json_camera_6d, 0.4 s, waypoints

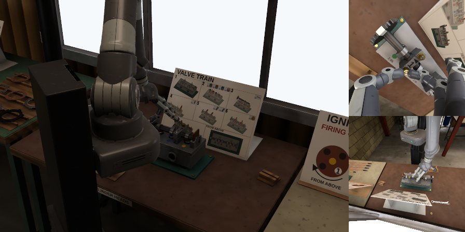R -99 21 1780, 16 83 54, 95 -27 12, 6, tips 0 -18 158, 30 102 173, 0 12 160, -30 104 173. Base. Camera 1078, 0 -86 -51
{"arm": {"position": [-0.099, 0.021, 1.780], "rotation": [-0.248, -0.493, 0.834, 0.955, -0.270, 0.125], "gripper": 0.006, "thumb": [0.000, -0.018, 0.158], "index": [0.030, 0.102, 0.173], "middle": [0.000, 0.012, 0.160], "ring": [-0.030, 0.104, 0.173]}, "base": [0.000, 0.000, 0.000]}

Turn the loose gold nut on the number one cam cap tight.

{"arm": {"position": [-0.098, 0.022, 1.781], "rotation": [0.460, -0.447, 0.767, 0.875, 0.080, -0.477], "gripper": 0.000, "thumb": [0.000, -0.011, 0.155], "index": [0.030, 0.097, 0.175], "middle": [0.000, 0.005, 0.156], "ring": [-0.030, 0.108, 0.170]}, "base": [0.000, 0.000, 0.000]}
